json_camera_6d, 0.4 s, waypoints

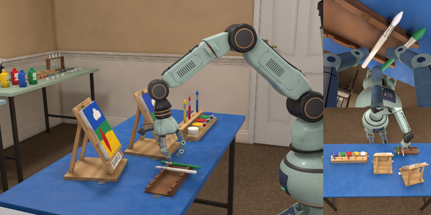R 37 178 1412, 20 96 19, 37 -25 89, 30, tips 0 -23 147, 20 12 147, -20 11 146. Base. Camera 608, -1 -97 -25
{"arm": {"position": [0.037, 0.178, 1.412], "rotation": [-0.908, 0.108, 0.405, 0.370, -0.250, 0.895], "gripper": 0.030, "thumb": [0.000, -0.023, 0.147], "index": [0.020, 0.012, 0.147], "middle": [-0.020, 0.011, 0.146]}, "base": [0.000, 0.000, 0.000]}

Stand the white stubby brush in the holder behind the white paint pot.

{"arm": {"position": [0.045, 0.225, 1.431], "rotation": [-0.911, 0.109, 0.398, 0.362, -0.251, 0.898], "gripper": 0.030, "thumb": [0.000, -0.023, 0.147], "index": [0.020, 0.011, 0.147], "middle": [-0.019, 0.011, 0.146]}, "base": [0.000, 0.000, 0.000]}
